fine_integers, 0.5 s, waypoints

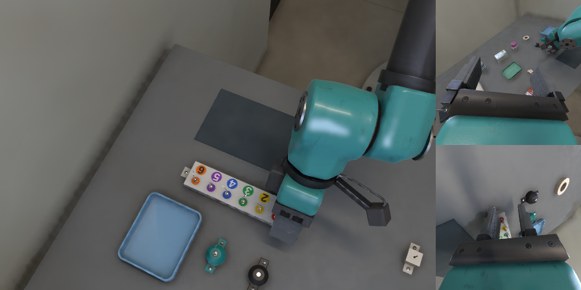R 836 112 41, 44 27 -86, 73 45 52, 36. L 560 336 293, 97 -7 -25, -17 -89 -42, 94. Camera 968 186 656, -17 -35 -92, -83 55 -6
83642,11187,4148,13599,24448,6788,3615,55982,33599,29276,-22336,5996,-17674,9400

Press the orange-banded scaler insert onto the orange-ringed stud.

89279,1090,4165,13698,24388,6716,3566,55962,33548,29277,-22331,5958,-17661,9400
